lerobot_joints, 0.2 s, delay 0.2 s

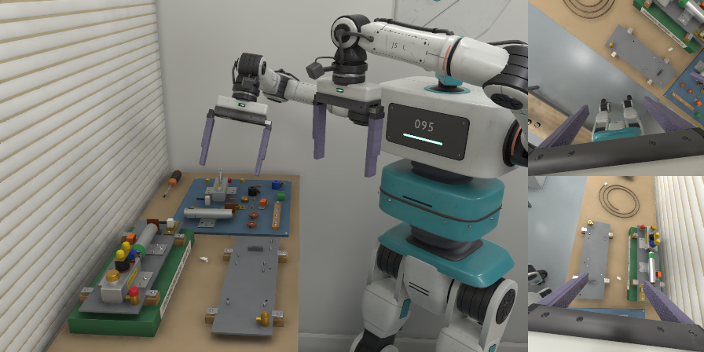R joints 101 84 -77 119 96 -83 -6, 444 -343 246, 43 18 -89, 65 -74 16, 128. L joints 124 5 -88 82 123 -98 81, 370 -43 324, 0 0 -100, 0 -100 0, 128. Torso joints 397. Base. Camera 1098 562 664, -60 -71 -37, -76 65 0
{"right_j1.pos": 101.3, "right_j2.pos": 83.9, "right_j3.pos": -77.4, "right_j4.pos": 119.3, "right_j5.pos": 96.5, "right_j6.pos": -83.1, "right_j7.pos": -6.5, "right_grip.pos": 100, "left_j1.pos": 124.2, "left_j2.pos": 4.7, "left_j3.pos": -88.3, "left_j4.pos": 82.4, "left_j5.pos": 123.4, "left_j6.pos": -98.3, "left_j7.pos": 80.8, "left_grip.pos": 100, "t1.pos": 397.3, "forward.pos": 0.0, "left.pos": 0.0, "turn_left.pos": 0.0}

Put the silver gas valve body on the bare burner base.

{"right_j1.pos": 109.1, "right_j2.pos": 77.6, "right_j3.pos": -89.6, "right_j4.pos": 116.5, "right_j5.pos": 99.9, "right_j6.pos": -94.9, "right_j7.pos": -6.8, "right_grip.pos": 100, "left_j1.pos": 124.2, "left_j2.pos": 4.7, "left_j3.pos": -88.2, "left_j4.pos": 82.3, "left_j5.pos": 123.5, "left_j6.pos": -98.4, "left_j7.pos": 80.7, "left_grip.pos": 100, "t1.pos": 396.2, "forward.pos": 0.0, "left.pos": 0.0, "turn_left.pos": 0.0}
